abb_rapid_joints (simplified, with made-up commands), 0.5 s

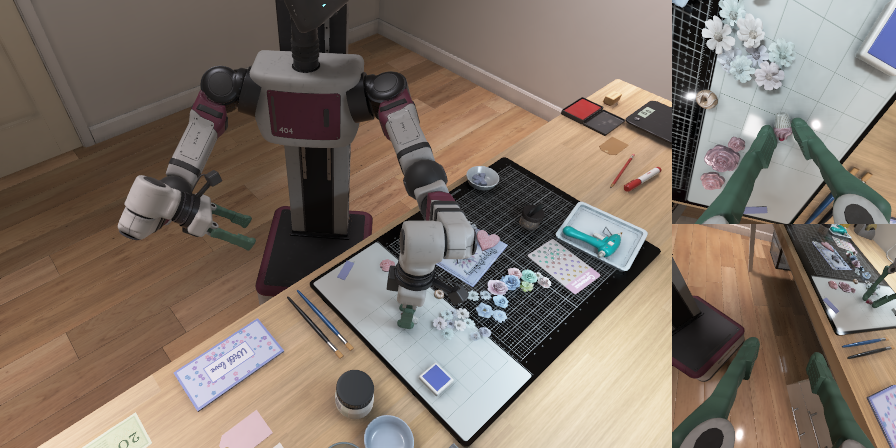R joints 51 24 77 -94 114 -71, 451 -83 62, -20 76 -62, 93 34 12, 60. L joints 76 32 34 -158 112 78, 598 266 22, 2 0 -100, 99 -10 2, 20. Torso joints 480. Camera 1121 180 822, -68 -7 -73, -10 100 0
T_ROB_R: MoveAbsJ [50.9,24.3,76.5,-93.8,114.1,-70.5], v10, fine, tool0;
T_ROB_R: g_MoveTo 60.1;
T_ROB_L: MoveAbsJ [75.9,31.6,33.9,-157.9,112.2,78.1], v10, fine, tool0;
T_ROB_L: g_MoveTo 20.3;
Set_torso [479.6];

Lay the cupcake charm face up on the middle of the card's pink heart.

T_ROB_R: MoveAbsJ [51.1,24.2,76.1,-94.0,114.1,-70.7], v10, fine, tool0;
T_ROB_L: MoveAbsJ [75.7,31.6,33.6,-158.0,111.7,78.0], v10, fine, tool0;
T_ROB_L: g_MoveTo 30.2;
